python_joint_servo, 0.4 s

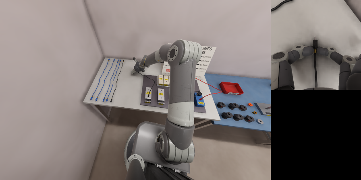R joints -7 47 19 93 23 14 21, 719 334 828, 38 45 -81, 83 -55 8, 6, tips 0 -17 158, 30 125 156, 0 12 160, -30 125 156. Torso joints 691. Base. Head 13 57. Camera 8 172 1547, 53 12 -84, 22 -98 0
arm.servo_j([-0.127, 0.818, 0.324, 1.628, 0.405, 0.238, 0.358])
arm.gripper.move(0.006)
arm.move_thumb(0.000, -0.017, 0.158)
arm.move_index(0.030, 0.125, 0.156)
arm.move_middle(0.000, 0.012, 0.160)
arm.move_ring(-0.030, 0.125, 0.156)
torso.move(0.691)
base.move(0.000, 0.000, 0.000)
head.move(0.220, 0.997)

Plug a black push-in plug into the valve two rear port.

arm.servo_j([-0.127, 0.815, 0.323, 1.627, 0.405, 0.244, 0.360])
arm.gripper.move(0.000)
arm.move_thumb(0.000, -0.015, 0.156)
arm.move_index(0.030, 0.120, 0.160)
arm.move_middle(0.000, 0.007, 0.157)
arm.move_ring(-0.030, 0.119, 0.161)
